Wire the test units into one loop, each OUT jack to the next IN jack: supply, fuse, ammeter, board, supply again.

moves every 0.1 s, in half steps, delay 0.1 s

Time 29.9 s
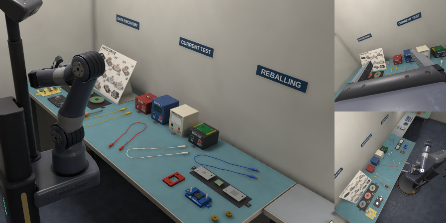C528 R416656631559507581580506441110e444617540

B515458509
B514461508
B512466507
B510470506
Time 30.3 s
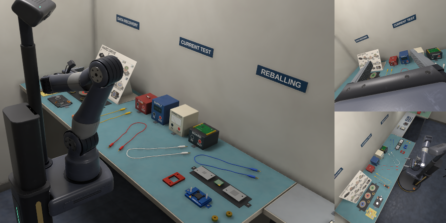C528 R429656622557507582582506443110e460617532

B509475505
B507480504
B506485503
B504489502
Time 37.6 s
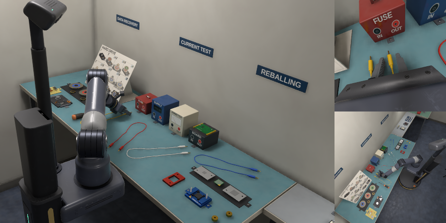C528 R459758722560565547562500421024e431666629

hold
hold
hold
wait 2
R500478498
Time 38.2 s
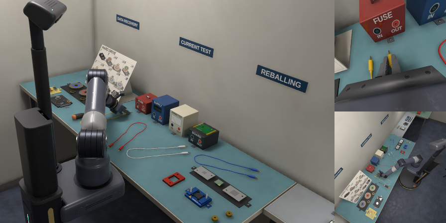C528 R458758722560565547562500421010e431666629

R500456498
R500438502500498500500
R502434508500496500500
R509446519500492500500
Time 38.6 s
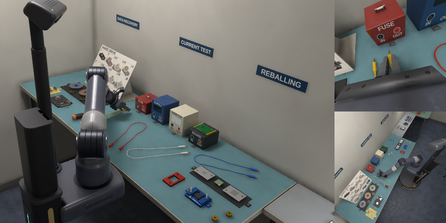C528 R458749723559565548563500422010e431659626

R517468527500490498500
R521498527502492498500
R519520523
R511518511
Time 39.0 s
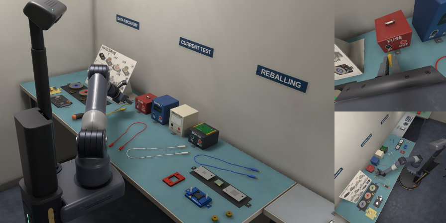C528 R462745728557564551567500426010e434661628

R504504502
hold
hold
hold
R506508502
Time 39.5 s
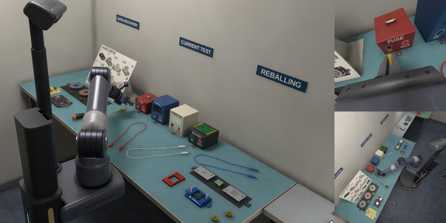C528 R463746729557564551567500426010e434662628

R512516507
R516512509
R516502509
R514498509
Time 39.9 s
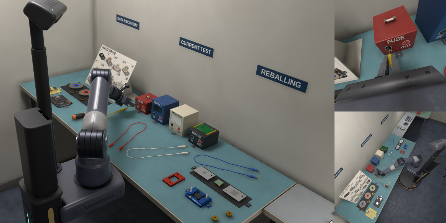C528 R465749731557564551567500426010e436666630

R510498509500500502500
R510498507
R512496507
hold
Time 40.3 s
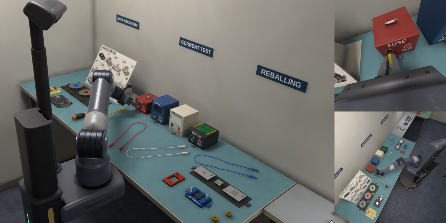C528 R467749733556565551567500426010e437668631

hold
hold
R510496505
R516496509
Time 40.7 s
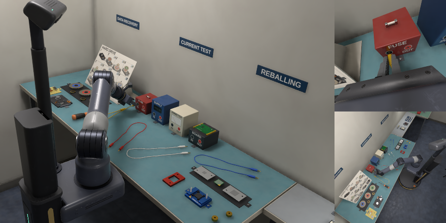C528 R468749734556565551567500426010e438668631

R517496511
R519496513
R517496511
hold
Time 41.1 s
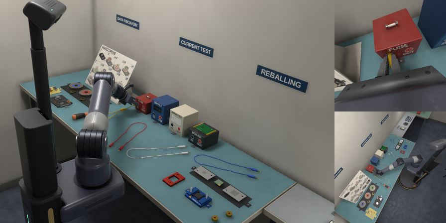C528 R469749735556566551567500426010e438670631

hold
R510496505
R504496500
R500496498
R498496494
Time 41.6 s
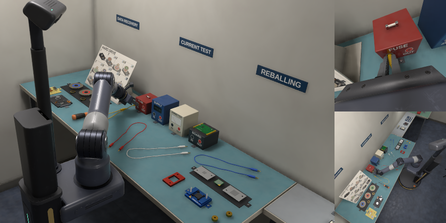C528 R469749735556565551567500426010e438669631

R498496494
R498496494500500498500
hold
hold
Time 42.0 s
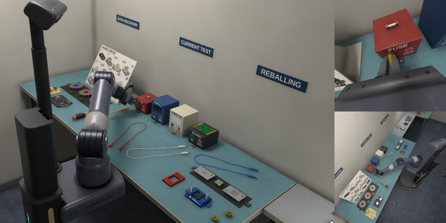C528 R469749735556565552567500426010e438669631

R500496496500500500514
R498496496500500500524
R487484485
R473468475
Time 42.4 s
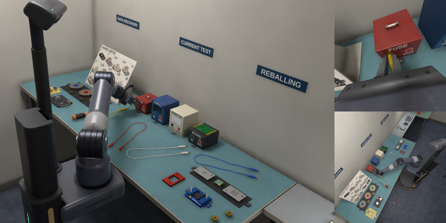C528 R469749735556565552567500426024e437667630

R456454466
R440456461500502502500
R422468470500506500500
R407482483500508500500
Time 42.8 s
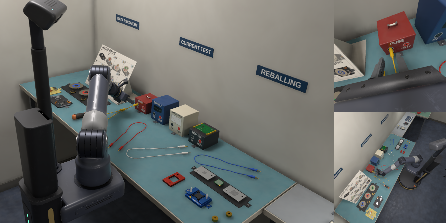C528 R458740728556565551567501426034e431658625

R408496491500506500500
R428504492500504500500
R466520502
R499532512
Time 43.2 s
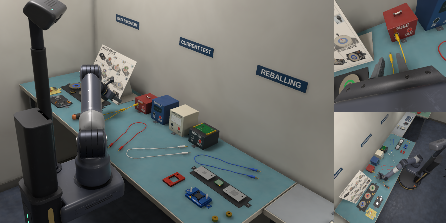C528 R440740726559564549564500423034e422661626

R512524509
R506506502500500500500
hold
hold
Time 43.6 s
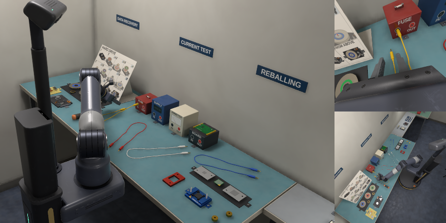C528 R442744728559565549563500423034e423664628

hold
R510514505
R519528513500502500500
R527538519
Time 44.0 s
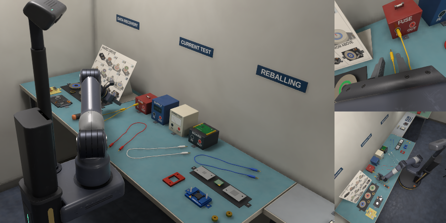C528 R444748730559565548563500422034e424668629

R527538519
R523534513502502498500
R516526509
R510522507500500500500
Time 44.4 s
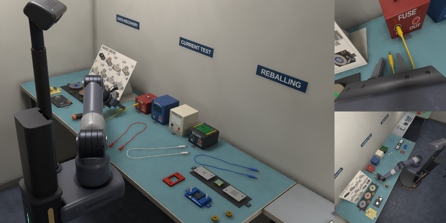C528 R449755733560564548562500421034e426676632

R508522504
R504514500
hold
R502502498500500500466
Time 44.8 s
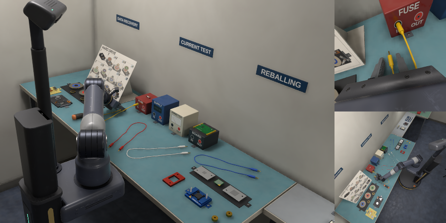C528 R449758734560564547562500422034e426679633

hold
hold
hold
hold
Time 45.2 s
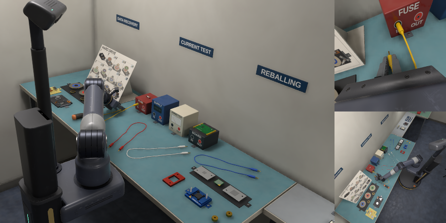C528 R449758734560564547562499422011e426679633

hold
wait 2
R500476498
R502450494
R513430483
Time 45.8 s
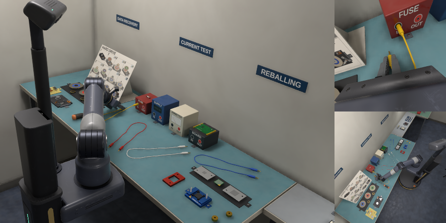C528 R450753734560564547562500422010e426675632

R530432466
R551442441500498500500
R570458420500496500500
R585476408
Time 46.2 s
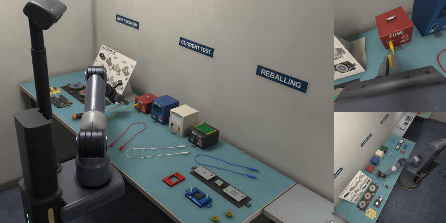C528 R460741723559564549564500423010e432655624

R591492405500498500500
R593500405500496500500
R589502409498496500500
R585500414498498500500
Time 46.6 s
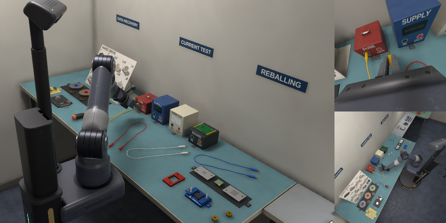C528 R480741703558564550566500425010e443641615

R576498420500498500500
R568502436
R561510451
R547524478
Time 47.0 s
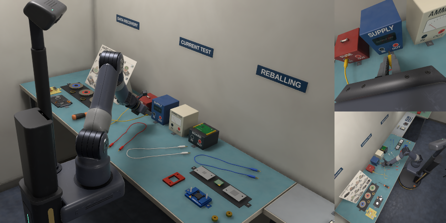C528 R495742689557564551567500425010e452636609

R534534500
R518522507
hold
hold
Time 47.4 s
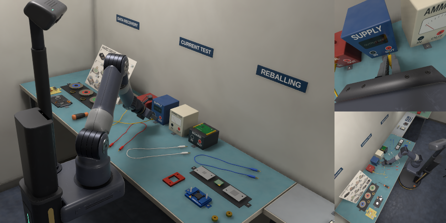C528 R499747690557564551566500425010e455640612

R500498498500498500500
hold
hold
hold
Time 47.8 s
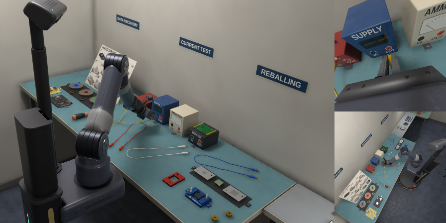C528 R499747690557564551567500426010e455640611

R504508502
R510514507
R514512509
R514502509
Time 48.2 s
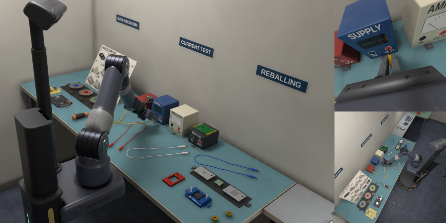C528 R501749691557564551567500426010e456642613

R512498507
R510498507
R510498507
R510498507
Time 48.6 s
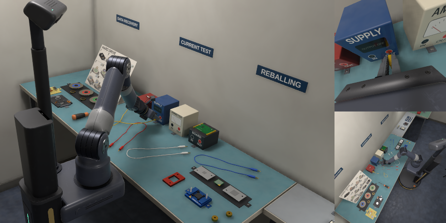C528 R503749693557565551567500426010e458643614

hold
hold
hold
hold
R510496505
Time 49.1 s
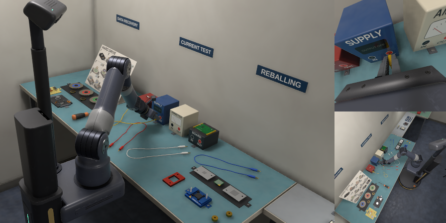C528 R504749694557565551567500426010e458644614

R515496511
R517496513
R519496515
R519496513
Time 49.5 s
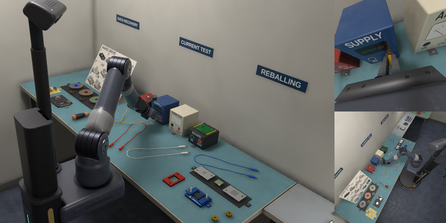C528 R505749695556565551567500426010e459645615

R514496509
hold
hold
R508496504
R504496500
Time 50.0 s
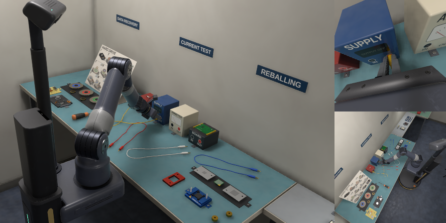C528 R505749695556566551567500426010e459644615

R500496498
R498496494
R496496494
hold
